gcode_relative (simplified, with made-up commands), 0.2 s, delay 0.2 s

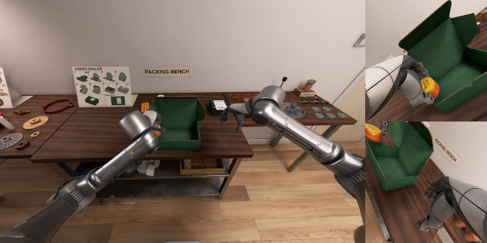R 622 -256 934, 1 0 -100, 87 49 1, 74, tips 11 6 134, 25 96 136, 6 96 135, -12 97 132. L 610 114 931, 26 -2 -97, -96 6 -26, 51, tips 13 -15 134, 25 -79 136, 6 -84 135, -12 -77 132. Base. Camera 139 -3 1386, 75 -2 -66, -3 -100 0

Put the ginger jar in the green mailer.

T1 G91 G1 X0.3 Y-0.5 Z-0.4 A0.1 B0.0 C0.0 S74.1
T2 G91 G1 X16.8 Y-17.9 Z-4.8 A0.1 B-0.2 C0.9 S35.5
T2 M100 (thumb) -1.1 0.0 -0.6
